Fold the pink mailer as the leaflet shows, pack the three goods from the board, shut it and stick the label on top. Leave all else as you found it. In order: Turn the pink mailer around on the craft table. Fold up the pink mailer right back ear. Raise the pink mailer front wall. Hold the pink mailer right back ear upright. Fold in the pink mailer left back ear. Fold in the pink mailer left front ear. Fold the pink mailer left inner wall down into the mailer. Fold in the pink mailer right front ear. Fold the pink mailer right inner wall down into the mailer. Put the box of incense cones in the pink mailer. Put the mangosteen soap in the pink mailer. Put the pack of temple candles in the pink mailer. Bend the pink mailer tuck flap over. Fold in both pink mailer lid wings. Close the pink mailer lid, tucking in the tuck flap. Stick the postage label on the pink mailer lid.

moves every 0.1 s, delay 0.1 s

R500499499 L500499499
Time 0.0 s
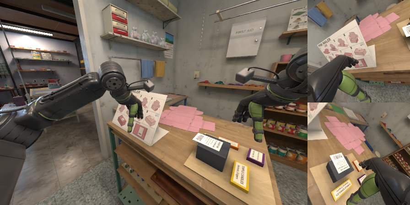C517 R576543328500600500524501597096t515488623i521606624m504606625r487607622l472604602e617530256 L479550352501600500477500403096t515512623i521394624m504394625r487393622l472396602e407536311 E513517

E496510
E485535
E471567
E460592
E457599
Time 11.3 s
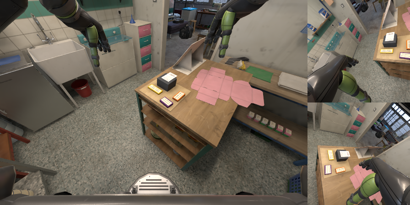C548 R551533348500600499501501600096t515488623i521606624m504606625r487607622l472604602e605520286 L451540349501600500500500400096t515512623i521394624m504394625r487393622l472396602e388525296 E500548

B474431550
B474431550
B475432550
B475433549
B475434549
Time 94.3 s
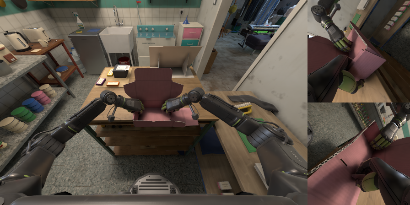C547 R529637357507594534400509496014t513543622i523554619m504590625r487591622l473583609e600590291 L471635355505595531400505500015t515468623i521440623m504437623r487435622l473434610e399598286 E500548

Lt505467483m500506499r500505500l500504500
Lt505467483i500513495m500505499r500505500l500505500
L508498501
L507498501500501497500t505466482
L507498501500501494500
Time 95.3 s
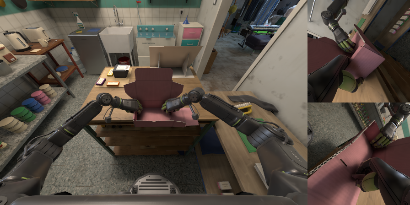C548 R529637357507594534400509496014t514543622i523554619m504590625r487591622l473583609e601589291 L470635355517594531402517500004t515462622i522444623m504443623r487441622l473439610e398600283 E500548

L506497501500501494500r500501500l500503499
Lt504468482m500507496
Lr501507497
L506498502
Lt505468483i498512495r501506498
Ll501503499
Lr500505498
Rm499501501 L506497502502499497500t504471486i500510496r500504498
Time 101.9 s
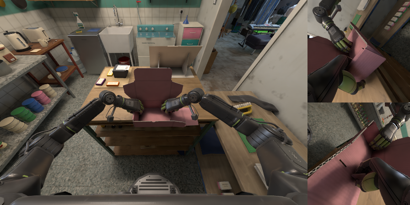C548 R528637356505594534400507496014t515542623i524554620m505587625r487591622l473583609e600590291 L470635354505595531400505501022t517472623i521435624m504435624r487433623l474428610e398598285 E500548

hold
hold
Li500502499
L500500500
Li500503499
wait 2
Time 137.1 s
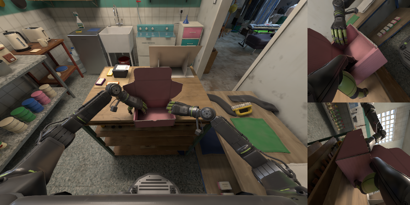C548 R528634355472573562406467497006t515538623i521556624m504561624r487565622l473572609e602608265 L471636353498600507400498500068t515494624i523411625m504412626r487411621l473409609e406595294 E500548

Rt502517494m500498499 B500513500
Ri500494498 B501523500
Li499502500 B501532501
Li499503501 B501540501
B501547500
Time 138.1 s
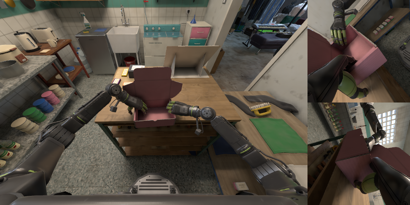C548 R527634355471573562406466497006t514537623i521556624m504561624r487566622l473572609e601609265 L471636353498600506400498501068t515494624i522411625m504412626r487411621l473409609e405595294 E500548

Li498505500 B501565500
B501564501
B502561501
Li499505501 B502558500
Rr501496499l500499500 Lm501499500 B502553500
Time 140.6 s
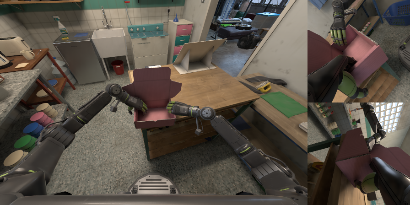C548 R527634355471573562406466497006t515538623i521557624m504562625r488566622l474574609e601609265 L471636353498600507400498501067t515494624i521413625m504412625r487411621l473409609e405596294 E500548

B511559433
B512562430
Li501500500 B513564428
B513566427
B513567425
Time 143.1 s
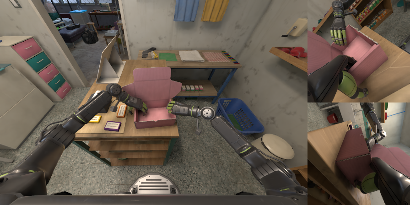C548 R528634355471573562406466497006t515538623i521556624m504562625r488566622l474574609e601609264 L472636353498600507400498502068t515494624i521412626m504411625r487411621l473413610e405595295 E500548

B503520477
Ll499496499 B502516483
B501511488
Li500500499 B501506493
Rt501517493i499495498m501496498l500499500
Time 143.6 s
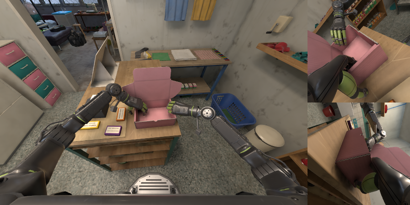C548 R528634355471573562406466497007t515538623i521556624m504562625r488566622l474574609e602609265 L472636353498600506400498502068t515494624i521412626m504411625r487411621l473410609e406595294 E500548

hold
Lm500501500
Rt502517493r500495498l500499500 Li499500501
Ri500494498
hold
hold
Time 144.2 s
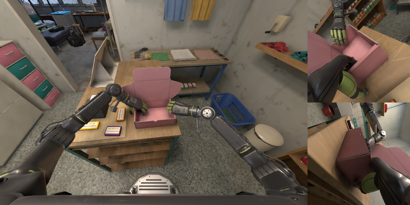C548 R528634355471573562406466497006t515538623i521557624m505562624r488567622l474574609e602609265 L472636353498600507400498501067t515494624i521412625m504412625r487411621l472409609e406595294 E500548

R500499500500500500500 L500499500500500500500
Li500499500l500501500
R499500499 L500500499i500499500
hold
hold
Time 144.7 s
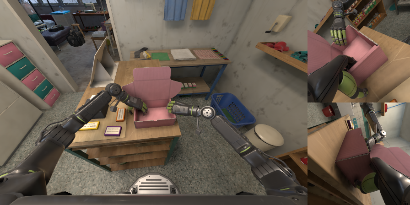C548 R528634355471574561406466497006t515538623i521557625m505562624r488566622l474574609e602608264 L472636352498600506400498501067t515494624i520413625m504412625r487411621l472410609e406595293 E500548

Li501498500
hold
R500499499500500500500 L500499499
hold
Li501499500
hold
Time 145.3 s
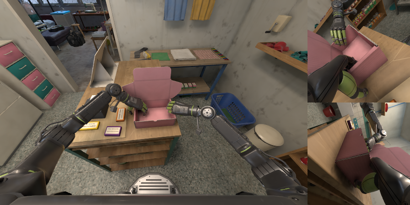C548 R528634355472574560406467497006t515538623i521557625m505562624r488566622l474574609e602608265 L472636352498600506400498501067t515494624i521411625m504412625r487411621l472410609e406595293 E500548

hold
Rt501509497i500496499m500498499r500498499 Lt500502500i500498500m500498500r500498500l500498500
Rt500501500i500499500m500499500r500499500l499500500
Rt500498500i500502500m500502500r500502500l500502500
Rt500496500i500504500m500504500r500504500l500504500
Rt500490500i500512500m500510500r500509500l500510500 Li500501500
Rt500485500i500515500m500511500r500509500l499507500
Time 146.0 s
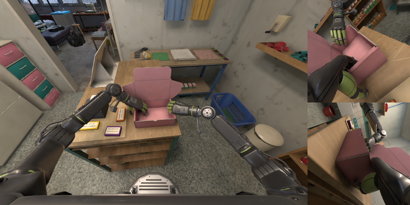C548 R528634355472574561406466497011t515536623i521559625m505564624r488568622l474576609e602608265 L472636352498600506400498501071t515496624i521409625m504411625r487410621l472408608e406595293 E500548

Rt500489501i500511500m499506501r500503500l499502500
Ri500504501r500498499l499496500
Rl499493500
Rt501499500i500499500m500499500l500494500
R499492500498499499500 L500491498
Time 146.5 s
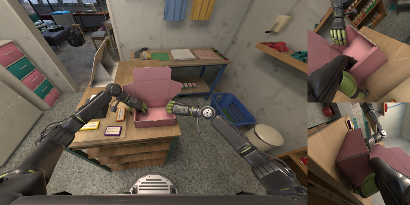C548 R528634355471574561406466497035t514522624i521572626m504573625r488573621l473578609e602608265 L472636352498600506400498501071t515496624i521410625m504411625r487409621l472408608e406595293 E500548

R499476500493497496500 L500474494
R499463500488495494500 L499461491
R500459500485495493500 L499457489
R502462499485496493500 L497459489501500500500
R508466497485498493500 L489464489502499500500
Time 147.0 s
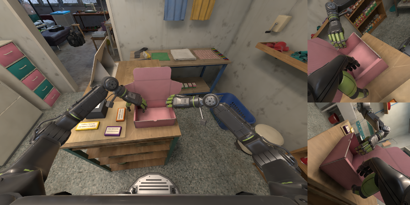C548 R528621355474585546404473496035t515522624i521572625m504572625r488573621l473575609e603600276 L472621349498600507400498501071t515496624i521410625m504411625r487409621l472408608e403591294 E500548

R513471494485499494500 L477472488505498500500
R519476491486500495500 L460484489509496499500
R525480489486501495500 L449496492511495498500
R529483487487502495500 L446505498511496499500
R531486486487502495500 L457508503509497500500
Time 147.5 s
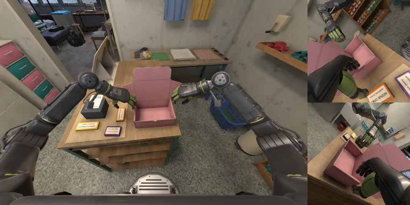C548 R537607350484597520401483502035t515522624i521572625m504572625r488573621l473575609e606588284 L456610344498598520400499496071t515496624i521410625m504410625r487409621l472408608e388586283 E500548

R532488487486503495500 L479505503
R527490490489502496500 L496501501501499500500
R514495494494501498500
R503498497
hold
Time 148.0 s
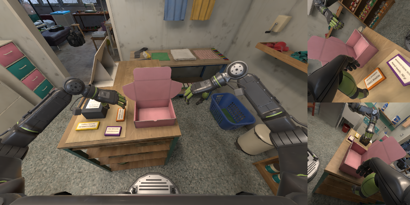C548 R551601344491600501401491508035t515521624i521572625m504572625r488573621l473575609e611582283 L444612346498596528400500492071t515496624i521410625m504410625r487409621l472408608e381585275 E500548

R499499499
hold
hold
L501498498
R501499498 L500498497
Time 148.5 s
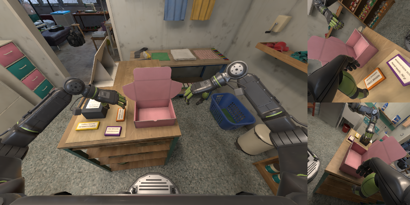C548 R551601344491600500401491508035t515521624i521572625m504572625r488573621l473575609e611582284 L444612346498596528400500492071t515496624i521410625m504410625r487409621l472408608e381585275 E500548

hold
hold
hold
L503507505508500500500
L505516510514501501500
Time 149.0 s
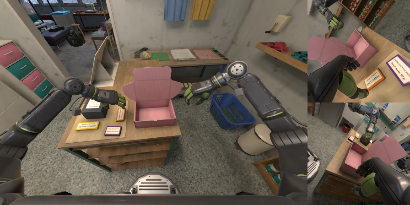C548 R551601344491600501401491508035t515521624i521572625m504572625r488573621l473575609e611582283 L444612346498596529400500492071t515496624i521410625m504410625r487409621l472408608e381585275 E500548

L503526506510501501500
L502533501504500500500
L501535499
L500532499
L499525499
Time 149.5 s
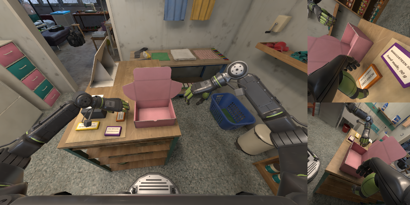C548 R551601344491600501401491508035t515521624i521572625m504572625r488573621l473575609e611582283 L446626349497591540400500493071t515496624i521410625m504410625r487409621l472408608e382591270 E500548

L500517499
L501509499
hold
hold
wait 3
L499498499
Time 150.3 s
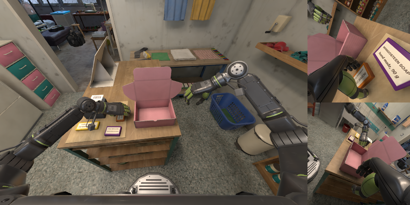C548 R551601344491600501401491508035t515521624i521572625m504572625r488573621l473575609e611582283 L446635349497591541400500493071t515496624i521410625m504410625r487409621l472408608e383594268 E500548

hold
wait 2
Lt500487500i500512500m500512500r500512500l500514501
hold
Lt500488500i500511500m500512500r500512500l500512500
Lt500491500i500505500r500506500
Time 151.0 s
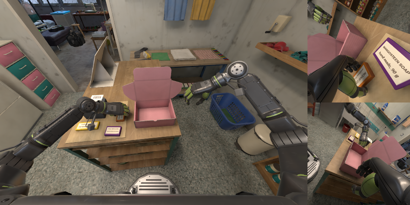C548 R551601344491600501401491508035t515521624i521572625m504572625r488573621l473575609e611582283 L445635349497591541400500493054t515488624i521419626m504419625r487418621l472419610e383594268 E500548

Lt500502500i500501500m500501500r500506500l500503500
Lt500498500i500503500
Lt500494499i499505499m500503499
Lm500502499
Lt500492499i500507499m500504499r500502500l500502500
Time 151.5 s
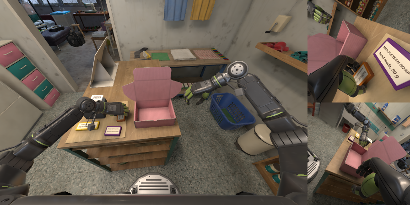C548 R551601344491600501401491508035t515521624i521572625m504572625r488573621l473575609e611582283 L446635349497591541400500493048t515484624i521421626m504422626r487426621l472425609e383594268 E500548

Lm501505499
hold
hold
L499482499
L499464499
L499456499
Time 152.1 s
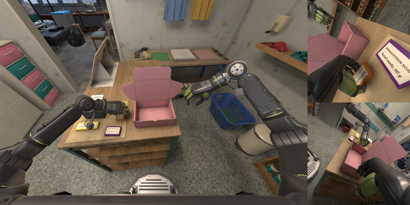C548 R551601344491600500401491508035t515521624i521572625m504572625r488573621l473575609e611582283 L445630349497591541400500493046t515483624i522422625m504423625r487428622l472426609e383593268 E500548

L501458498
R500499499 L505461497
L512465494
L528474488
L544484484
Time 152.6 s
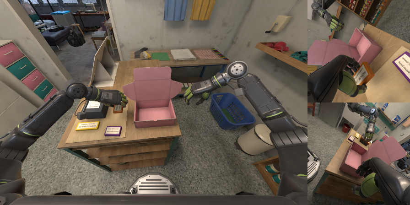C548 R551601344491600500401491508035t515521624i521572625m504572625r488573621l473575609e611582283 L449609347497591541400500493046t515484624i522423625m504423625r487428621l472427609e381587273 E500548

L555492488
L560497495
L562500502
L561503506
L555506506
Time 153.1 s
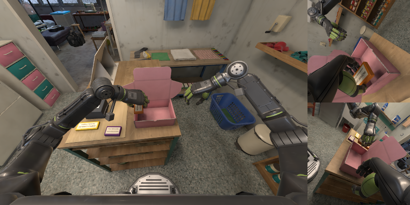C548 R551601344491600500401491508035t515521624i521572625m504572625r488573621l473575609e611582283 L481607345497592540400500493046t515484624i522423625m504423625r487428621l472427609e397592289 E500548

L546510504
L530519502
L514527501
L504533500
L499534499
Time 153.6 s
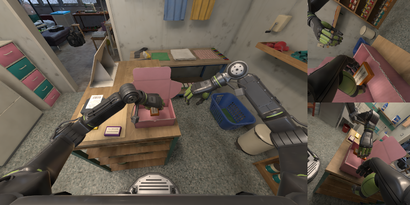C548 R551601344491600501401491508035t515521624i521572625m504572625r488573621l473575609e610582283 L498616347497592540400500493046t515484624i522423625m504423625r487428621l472426609e414598296 E500548

L498533499
L499530499
L499523499
L499516499
L499508499
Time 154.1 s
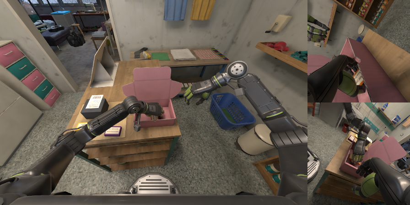C548 R551601344491600501401491508035t515521624i521572625m504572625r488573621l473575609e611582283 L499634347497591540400500493046t515484624i522423625m504423625r487428621l472427609e414604290 E500548

hold
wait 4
Lt501492499i500504500m499503500
hold
hold
L499500499t500496500i500502500m500502500
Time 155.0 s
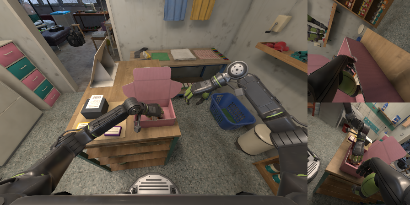C548 R551601344491600501401491508035t515521624i521572625m504572625r488573621l473575609e611582283 L499636347497591540400500493046t516484624i521423625m504423626r487428621l472427609e414605289 E500548

Lt499500500i500500499m501500500
Lt500502500i500498500m501498500r500498500l500498500
Lt500504500i500496500m501495500r500495500l500495500
Lt500507500i500492501m500493500r500487500l500487500
Li500491500
